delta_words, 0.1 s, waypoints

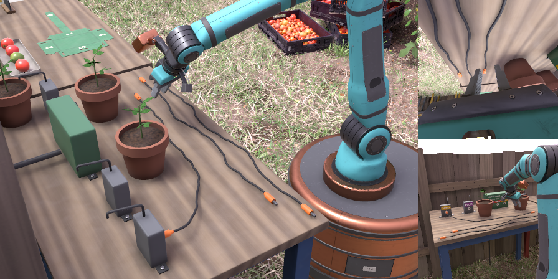R -172 763 1380, -41 84 36, -67 -1 -75, 30. Camera 1661, -1 57 82, 100 2 0

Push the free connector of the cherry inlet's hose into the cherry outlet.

R left 27 down 17 away 42 cw 6
